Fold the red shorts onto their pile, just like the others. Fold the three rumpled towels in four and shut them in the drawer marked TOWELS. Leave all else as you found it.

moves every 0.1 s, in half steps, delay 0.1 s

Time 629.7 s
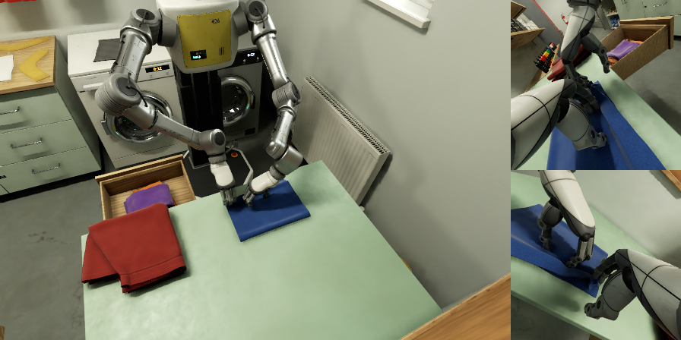C549 R482727418503600495537494407050t513518634i525584635m506583635r488584632e399625436 L510731418498600499592502540050t513482634i525417635m507416635r489416631e540673512

hold
Lm500500501
hold
R496496501m501497499 Li500499501
R494492501 Lt500499499
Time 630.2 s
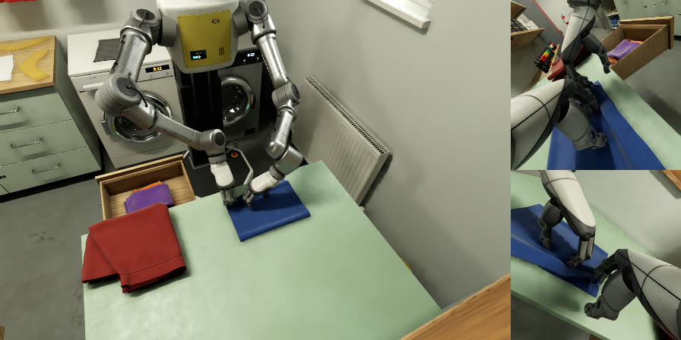C549 R482727418503600495537494407050t513518634i525584636m506584636r488584632e399626436 L510731418498600499592502540050t513483634i525417635m507417635r489416631e540673512

R492490500 Lm500499500
R489488498
R485486497i499501500
R483482497 Li501499500
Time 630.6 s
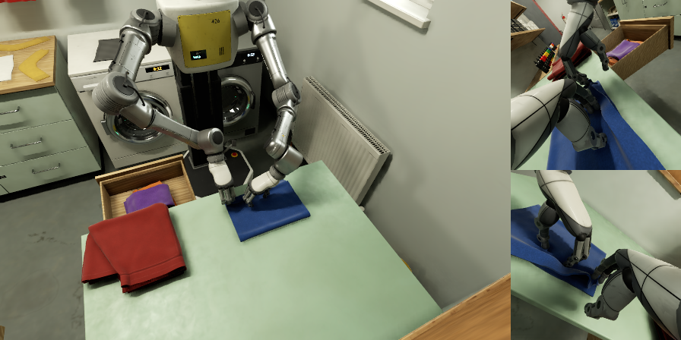C549 R480725417503600495537494407050t513518634i525584636m506584636r488584632e397624436 L510731418498600499592502540050t513482633i525416636m507417635r489416631e540673512

R484482499i499501499m502498499
R485482497 Lt500500501
R485482497m501499499
R488482500i500499500m499501500 Li500502500
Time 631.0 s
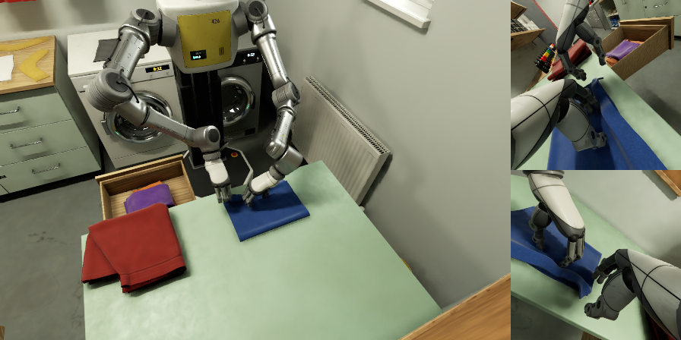C549 R477722417503600495537494407049t513518634i524585635m508582635r488584632e394622435 L510731418498600499592502540050t513481634i525414636m507416635r489416631e540673512

R490482500m498502501e494484499 Li500502500
R491482498e500484498 Lt500501500i500503499
R494486499 Lt500502500e497496494
R494490501
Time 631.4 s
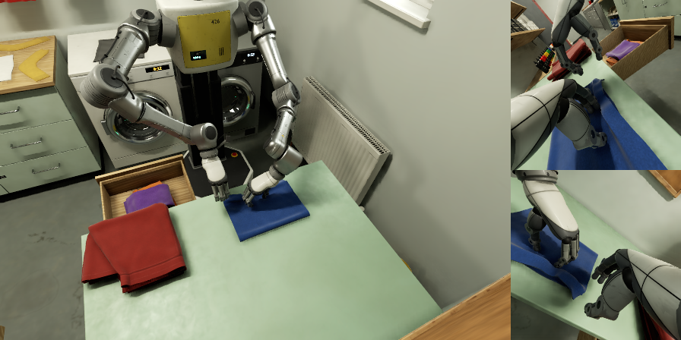C549 R474719416503600495537494407050t513518634i524584635m506583635r488584632e392618435 L510731418498600499592502540049t513481634i525416635m507416635r489416631e540673512

hold
R498498502
Li500502501
hold
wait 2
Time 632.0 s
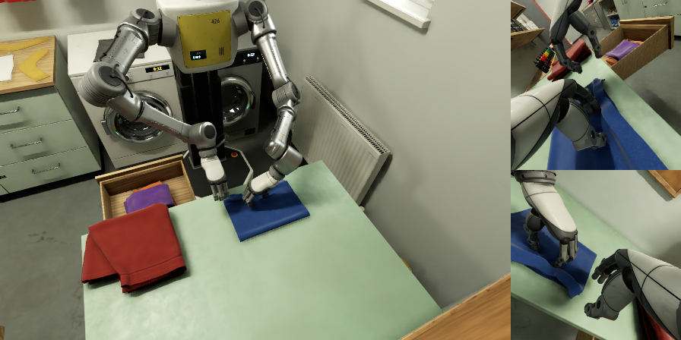C549 R474718416503600495537494407050t513518634i524584635m506584635r488584632e391617435 L510731418498600499592502540049t513482634i525417636m507416635r489416631e540673512

Lt500502501i500501500
R502498502
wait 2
Lt500502500
hold
R500498502500498500500 L501504504m499499500
R501496506500494500500 L501500504
R500492510500486500500 L503496506
R501488514500480500500 L503490506t500502499
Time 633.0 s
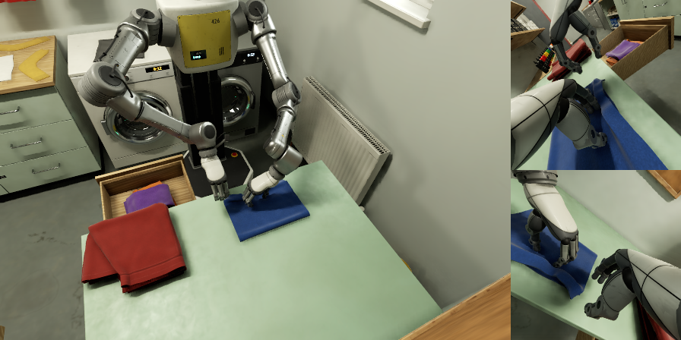C549 R474717416503600495538494408050t513518634i524584635m506584635r488584632e390617435 L510731418498600499592502540049t513482634i525417636m506416635r489416631e540672512

R500486518500474500500 L501484504i501500499
R502486520500472500500 L501480504m501500500
R502486520500470500500 L501478504498500502500t500499500
R504486522500470500500 L503478504i500499500m501501500
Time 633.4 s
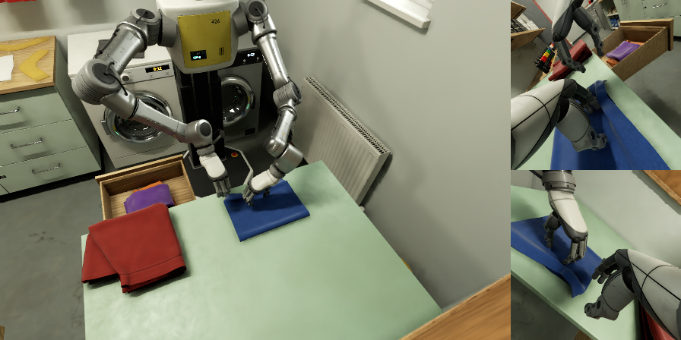C549 R474715419503600495554494416050t513518634i524584635m506584635r488584632e386614436 L510729418499600499592501540051t513484634i525417635m506416635r489416631e541672513

R504486522500470500500e492484502 L502480502i499499501
R506486521502470500500 L502480502
R508488521502470500500 L502480502
R508490521500470500500 L503480504
